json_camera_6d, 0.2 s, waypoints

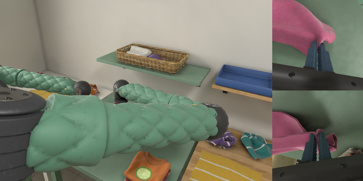R -86 189 1069, -7 97 24, 99 3 17, 6. L -249 196 1045, 8 96 26, -99 11 -12, 5. Base. Camera 1558, 3 -89 -46
{"right": {"position": [-0.086, 0.189, 1.069], "rotation": [-0.159, -0.247, 0.956, 0.985, 0.026, 0.170], "gripper": 0.006}, "left": {"position": [-0.249, 0.196, 1.045], "rotation": [0.144, 0.251, -0.957, -0.987, 0.110, -0.120], "gripper": 0.005}, "base": [0.000, 0.000, 0.000]}

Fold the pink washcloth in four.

{"right": {"position": [-0.083, 0.188, 1.060], "rotation": [-0.158, -0.219, 0.963, 0.986, 0.021, 0.166], "gripper": 0.004}, "left": {"position": [-0.250, 0.196, 1.036], "rotation": [0.137, 0.230, -0.964, -0.988, 0.102, -0.116], "gripper": 0.000}, "base": [0.000, 0.000, 0.000]}
